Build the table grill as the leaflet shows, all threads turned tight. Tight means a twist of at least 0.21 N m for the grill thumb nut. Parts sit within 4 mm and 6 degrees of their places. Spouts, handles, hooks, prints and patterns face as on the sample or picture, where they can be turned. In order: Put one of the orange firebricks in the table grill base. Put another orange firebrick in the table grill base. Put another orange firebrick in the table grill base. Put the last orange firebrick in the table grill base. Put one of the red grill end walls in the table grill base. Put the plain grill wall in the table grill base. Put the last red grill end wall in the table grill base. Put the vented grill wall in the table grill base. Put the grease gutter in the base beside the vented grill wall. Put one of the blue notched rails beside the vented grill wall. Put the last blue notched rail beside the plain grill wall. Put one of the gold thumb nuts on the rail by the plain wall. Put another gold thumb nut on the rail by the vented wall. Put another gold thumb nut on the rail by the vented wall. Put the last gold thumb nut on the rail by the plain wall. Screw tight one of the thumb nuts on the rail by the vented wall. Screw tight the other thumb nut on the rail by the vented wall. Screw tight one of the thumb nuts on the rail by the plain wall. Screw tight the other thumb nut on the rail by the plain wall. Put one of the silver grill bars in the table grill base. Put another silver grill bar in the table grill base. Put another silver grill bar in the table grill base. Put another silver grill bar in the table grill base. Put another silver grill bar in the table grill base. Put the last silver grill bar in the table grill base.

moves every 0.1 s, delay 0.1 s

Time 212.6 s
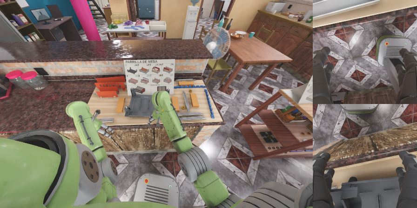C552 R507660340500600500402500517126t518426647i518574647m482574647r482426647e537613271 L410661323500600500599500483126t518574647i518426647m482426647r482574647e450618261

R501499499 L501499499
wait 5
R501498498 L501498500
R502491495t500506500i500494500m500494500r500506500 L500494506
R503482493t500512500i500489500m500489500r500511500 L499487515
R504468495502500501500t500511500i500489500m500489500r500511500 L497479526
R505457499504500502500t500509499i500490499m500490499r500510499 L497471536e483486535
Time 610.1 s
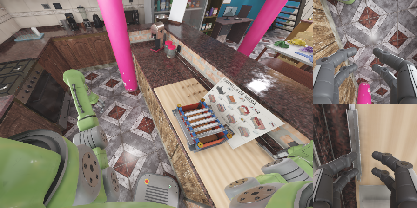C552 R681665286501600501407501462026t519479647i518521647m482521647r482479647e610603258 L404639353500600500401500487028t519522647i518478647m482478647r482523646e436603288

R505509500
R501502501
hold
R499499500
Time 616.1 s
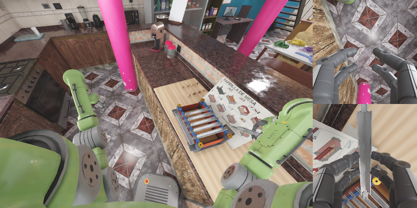C552 R632629309521597512457520412017t519484646i518517646m482517646r482484646e570605254 L404639353500600500401500487028t519522647i518478647m482478647r482523646e437603288

R462497539497486500500
R461499538496486501500
R461501537495486501500
R460503536494486502500
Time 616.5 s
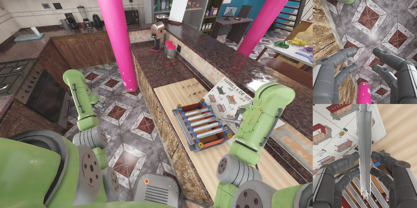C552 R616627326520597510475515404017t519484646i518517646m482517646r482484646e567602261 L404639353500600500401500487028t519522647i518478647m482478647r482523646e437603288

R460505536493487503500
R459507536493487503500r500537479
R459509535493487504500e494498534 Le500499501
R459510534492487505500e494496535
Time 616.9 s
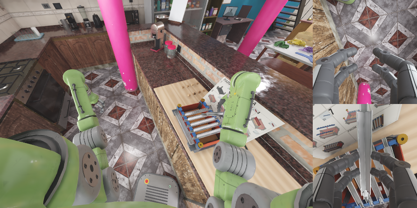C552 R599630341516599503494504400017t519484646i518517646m482517646r482484646e565597272 L404639353500600500401500487028t519522647i518478647m482478647r482523646e437603288

R460510533492487505500e492486533 Le500500501
R460512533493487505500e490482532 Le500501501
R460515532494487505500
R466515527496489504500
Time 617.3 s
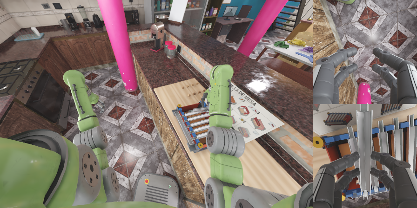C552 R584634354510599494511493401017t519484646i518517646m482517646r482484646e561593286 L404639353500600500401500487028t519522647i518478647m482478647r482523646e437603288

R474513521497492503500
R485510512499495502500
R494506505500497502500
R500503500
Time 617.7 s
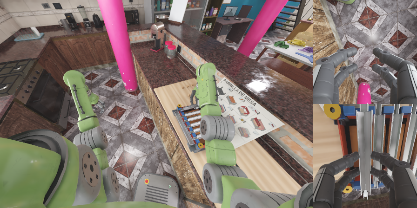C552 R570641365507599488526486404017t519484646i518517646m482517646r482484646e558592296 L404640353500600500401500487028t519522647i518478647m482478647r482523646e437603287

hold
hold
hold
hold
